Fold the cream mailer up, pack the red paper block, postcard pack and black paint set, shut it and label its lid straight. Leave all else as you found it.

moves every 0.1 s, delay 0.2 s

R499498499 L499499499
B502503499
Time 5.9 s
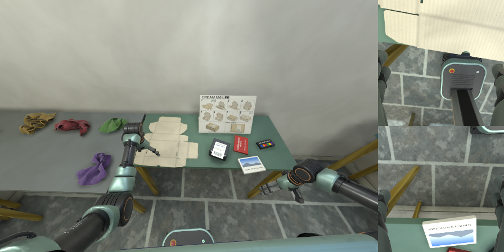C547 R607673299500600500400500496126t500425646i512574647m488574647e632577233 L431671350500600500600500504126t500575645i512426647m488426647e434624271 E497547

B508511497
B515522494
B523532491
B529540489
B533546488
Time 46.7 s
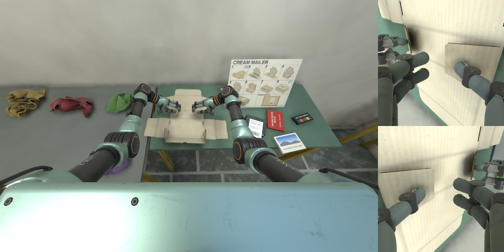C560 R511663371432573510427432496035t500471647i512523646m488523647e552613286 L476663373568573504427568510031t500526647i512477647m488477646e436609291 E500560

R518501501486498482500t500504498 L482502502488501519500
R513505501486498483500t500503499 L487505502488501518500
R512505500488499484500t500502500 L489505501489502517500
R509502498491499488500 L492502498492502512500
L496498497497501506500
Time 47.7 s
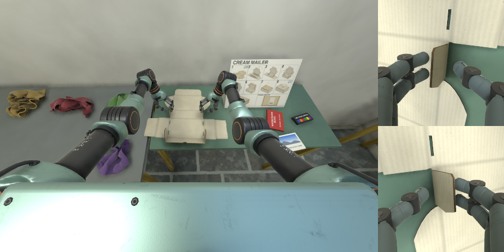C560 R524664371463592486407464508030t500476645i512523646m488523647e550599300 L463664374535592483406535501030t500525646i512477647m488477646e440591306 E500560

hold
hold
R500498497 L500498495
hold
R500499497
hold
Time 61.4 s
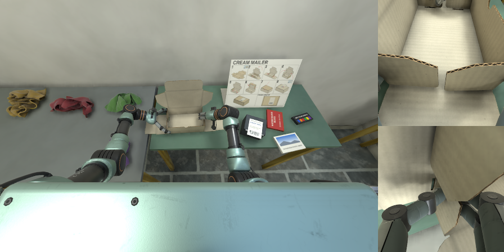C560 R519671365455577545411463474000t500498643i512512648m488509647e547627259 L466670357588547506507500400126t500580640i512422642m488423643e423618278 E500560

Lt500473510i500515507m500529509
L500499498t500481508i500509505m500524508
Lt500488505i500504502m500519506
Lt500493503i500500501m500515505
Lt500495503i500499500m500513505
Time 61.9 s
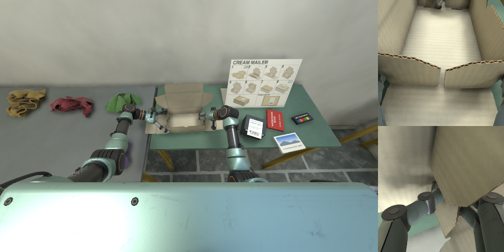C560 R519671365455577545411463474000t500497643i512511648m488509647e546627259 L465670357588547505506500400126t500581642i512422644m488423645e423618279 E500560

Lt500496502i500499500m500510504
Lt500496502m500509504
Li500499500m500507503
Lt500496502i500501500m500507503
Li500501500
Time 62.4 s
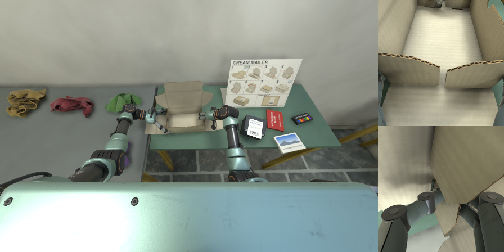C560 R519671365455577545411463474000t500497643i512511648m488509647e546627259 L465670357588547505506500400126t500584640i512418642m488422645e423618278 E500560

Lt500494503i500504502m500513505
Lt500491505i500505503m500516506
Lt500487506i500508504m500520507
hold
Lt500489505i500505502m500516506
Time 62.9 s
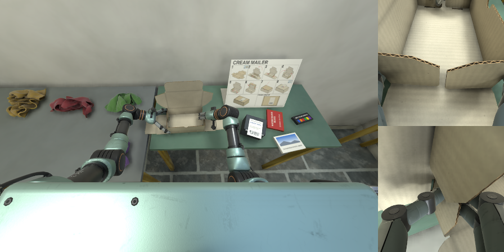C560 R519671365455577545411463474000t500497643i512511648m488509647e546627259 L465670357588547506506500400126t500584641i512419643m488423645e423618278 E500560

Lt500492504i500502501m500514505
Rt500510496i500477487m500478488 Lt500494503i500501500m500512504
Rt500504499i500491496m500491496 Lt500495503i500499500m500511504
R500501499t500499500i500501500m500501500 Lt500495502m500509503
Rt500498500i500502500m500502500 Lt500495502m500508503
R500500499t500496500i500502499m500502499 Lt500495502m500507503
R500499499t500495501i500502499m500503500 L501499499m500508503
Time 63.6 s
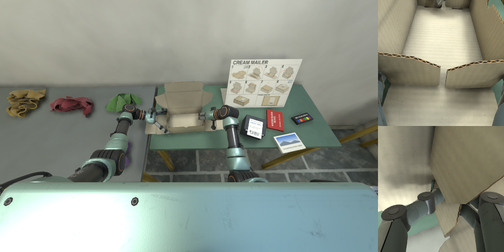C560 R519671365455577544411463474000t500497643i512513648m488510647e546627259 L465670357588547505506500400126t500584641i512418642m488423645e423618278 E500560

R500498499t500484502i500509498m500510499 Lt500494503i500503501m500513505
R500496498t500473502i500517498m500517500 Lt500492504i500504502m500514505
R500492497i500515499m500517499 Lt500491504i500505502m500515505
R500484496t500487501i500509500m500511500 Lt500490505m500516506
R501474496
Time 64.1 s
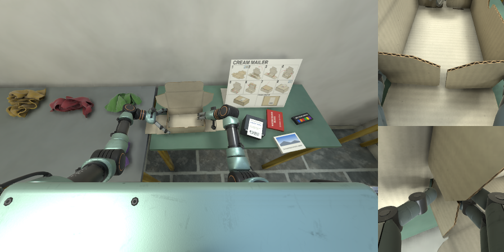C560 R519671364455578543411462474023t500481645i512522647m488520647e546626259 L466670357588547505505500400126t500584640i512419643m488423645e423618278 E500560

R502469496499499501500 Lm500516506
R503468496497499501500 Lt500492504i500501500m500514505
R512480499490495501500 Lt500493503i500499499m500512504
R524495502483492503500 Lt500494503i500498499m500509503
R538505504479492505500 Lt500495502m500508502
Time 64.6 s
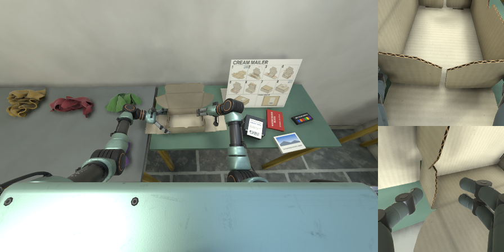C560 R520658362454578541411461474045t500468646i512531647m488530647e546626260 L466670357588547505505500400126t500584641i512422644m488424646e423618279 E500560

R547511502478495507500 Lt500496502i500501501m500507502
R552511501480498509500 Li500503502m500505502
R550510500483501509500 Lt500494503i500507503
R544509499486502509500 Lt500492504i500511504m500508503
R533508498490502508500 Lt500491505i500512505m500509504
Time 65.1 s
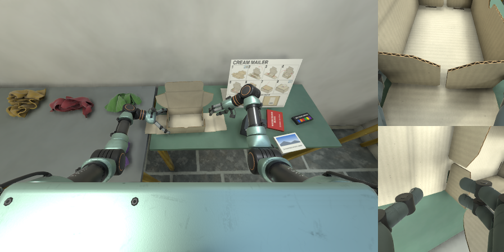C560 R539660362442581506419443482045t500468646i512531647m488530647e568617279 L465670357588547505505500400126t500585640i512419643m488423645e423618278 E500560

R519505498494502504500 Li500511505m500510504
Li500507503m500508503
R500499499 Lt500493504i500504502m500506502
Lt500494503i500502500m500504501
Li500501500m500503501
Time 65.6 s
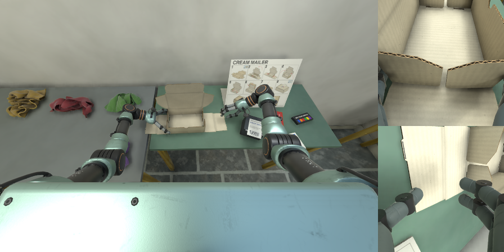C560 R554664362433574495426433495045t500468646i512531647m488530647e577608288 L465670357588547505505500400126t500585640i512424645m488425646e423618278 E500560

Lt500495502i500499500m500503501
R499500499 Li500499500m500503501
R499501500
Lt500496502i500501500
hold
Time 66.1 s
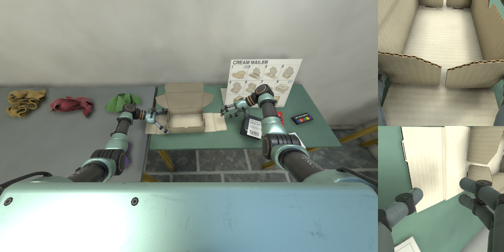C560 R554664362433574495426433495045t500468646i512531647m488530647e577608288 L465670357588547505505500400126t500585640i512421643m488423645e423618278 E500560

Li500502501
Lt500494503i500506503m500505502
R500501497 Lt500491504i500512505m500508503
R501506496500501500500 Lt500487506i500518507m500512505
R501510494 Li500518507m500512505
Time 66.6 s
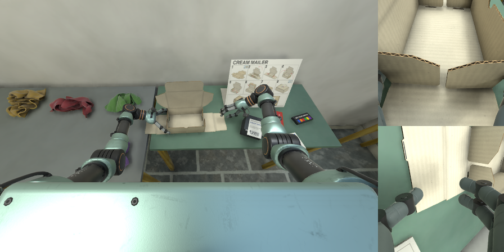C560 R554664363433574495426433495045t500468646i512531647m488530647e577608288 L465670357588547505505500400126t500585640i512420643m488423645e423618278 E500560

R501512493500501500500 Lt500487506m500513504
R499509495501501500500 Lt500490505i500509503m500508502
R494503497 Lt500491505i500505502m500505502
R490500498500501500500 Lt500492504i500502501m500503501
R489499499 Lt500493503i500501500
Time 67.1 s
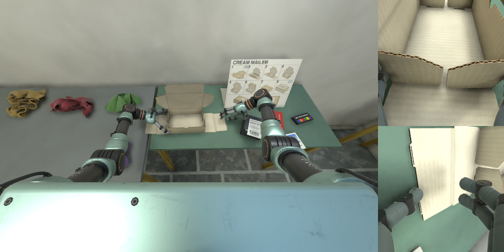C560 R554669360433574497426433496045t500468646i512531647m488530647e577609286 L465670357588547505505500400126t500585640i512425646m488426646e423618278 E500560

R489496498 Li500501500
R491489498 Lt500495503i500501501m500504502
R491482498 Li500500501
R489477498t500506499 Lt500495503i500501501m500504502
R485475498t500508499
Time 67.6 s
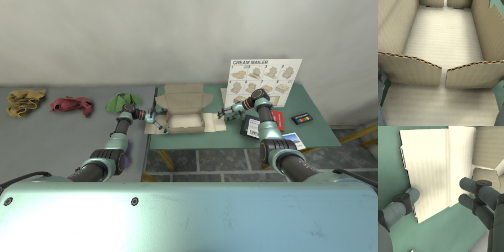C560 R551667360434575497425434497050t500463646i512531647m488530647e576611284 L465670357588547505505500400126t500585640i512422644m488423645e423618278 E500560

R480475498t500510499 Li500503501
R484477498t500511499
R496480498t500510499
R511487499t500502500 Li500503502
R521500500t500497500 L501499499500500500500t500494503i500505502m500505502
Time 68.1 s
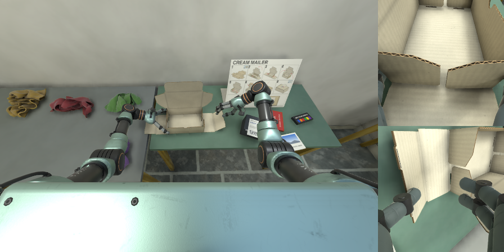C560 R545655360434575497425434497045t500468645i512531647m488530647e574613282 L465670357588547505505500400126t500585640i512419643m488423645e423618279 E500560

R523514500
R522525501 Li500505502
R516531501500500502500 Lt500494503i500505502m500506502
R508530500500500505500t500499500 Lt500493504i500507503m500507502
R502522499500500506500 Lt500492504i500508503
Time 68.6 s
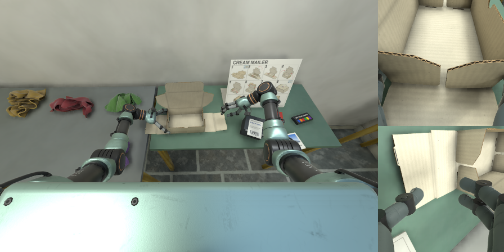C560 R554658360433574497426433497045t500469645i512531647m488530647e579610284 L465670357588547505505500400126t500585640i512421643m488423645e423618279 E500560

R500511498 Lt500491504i500509504m500507503
Lt500492504i500507503
Li500505503
Li500505502m500505502
Lt500494503i500503501
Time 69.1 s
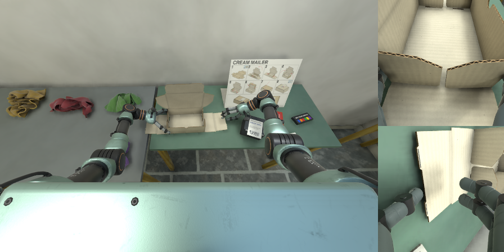C560 R556668360428569497431428497045t500468645i512531647m488530647e579607287 L465670357588547505505500400126t500584641i512423645m488424645e423618278 E500560

Li500502501m500504502
R500498498 Lt500495502i500501500
Lm500504501
Lt500496502i500501500
hold
Li500502501m500505502
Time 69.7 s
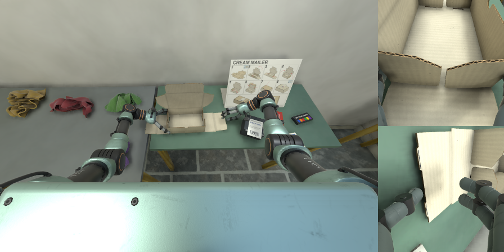C560 R556668360428569497431428497045t500468645i512531647m488530647e579607287 L465670357588547505505500400126t500584641i512422644m488423645e423618279 E500560

R499498499 Lt500493504i500506503m500507503
Lt500491504i500510504m500509503
R496501499500500502500
R494502500500500504500 Lt500492504i500508503m500508503
R493501500 Lt500492504i500507503m500508503
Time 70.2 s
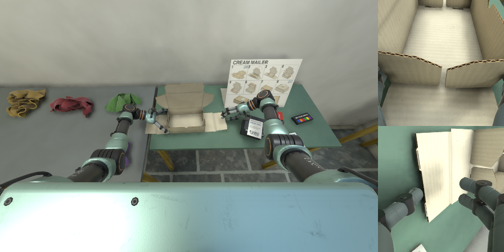C560 R556668360428569497431428497045t500468645i512531647m488530647e579607287 L465670357588547504505500400126t500583641i512423644m488424645e423618279 E500560

R492499499 Lt500493503i500504502m500505502
R492491498 Lt500494503i500502501m500504502
R491484497 Li500501501
R488480497 Lt500495503i500501501m500504502
R484478498t500503501 Li500501501
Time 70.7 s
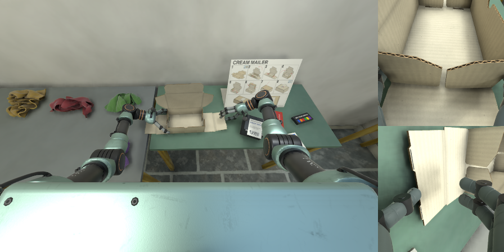C560 R553667361426567497433426497048t500466645i512531647m488530647e578608287 L465670357588547505505500400126t500584640i512423644m488423645e423618278 E500560

R479480498t500504501 Li500502501
R474481497t500505500 Lt500495503i500502501
R469482496 Lt500495502
R468482496t500502500
R468482497 Li500502501m500504502
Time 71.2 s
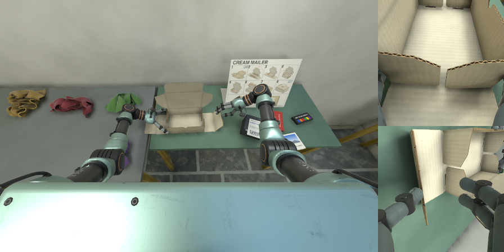C560 R544656360427568497432427497045t500469645i512531647m488530647e576612283 L465670357588547505505500400126t500585640i512420643m488423645e422618279 E500560

R467483497 Lt500495503i500504502m500505502
R466486497 Lt500493504i500509504m500508503
R466489497t500501500 Lt500491504i500513505m500510503
R468494497t500501500 Li500511504m500509503
R475499497t500499500 Lt500492503i500506502m500506502
